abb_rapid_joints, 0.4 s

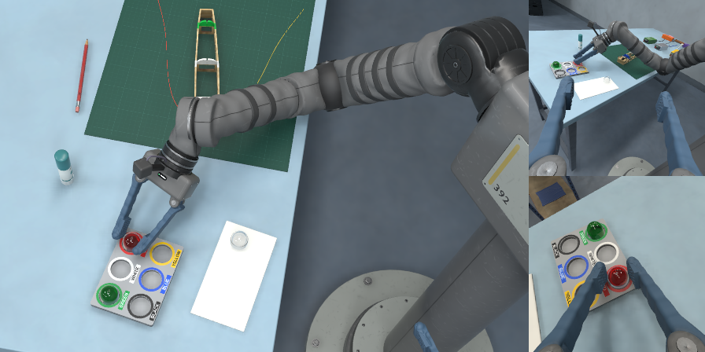R joints 12 33 3 106 72 -83 -172, 615 -348 884, 69 29 -66, 40 -92 0, 31. L joints 20 37 -10 127 -100 85 -58, 406 71 1088, 4 -97 -26, -100 -6 7, 124. Camera 807 185 2235, -31 -35 -89, -86 50 10
T_ROB_R: MoveAbsJ [12.2,33.0,2.6,105.8,72.2,-82.7,-171.8], vmax, fine, tool0;
T_ROB_R: g_MoveTo 30.5;
T_ROB_L: MoveAbsJ [20.5,37.1,-10.0,127.3,-100.3,84.6,-57.6], vmax, fine, tool0;
T_ROB_L: g_MoveTo 124.0;

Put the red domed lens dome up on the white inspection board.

T_ROB_R: MoveAbsJ [11.4,35.5,1.4,115.8,76.7,-89.0,-163.6], vmax, fine, tool0;
T_ROB_R: g_MoveTo 25.7;
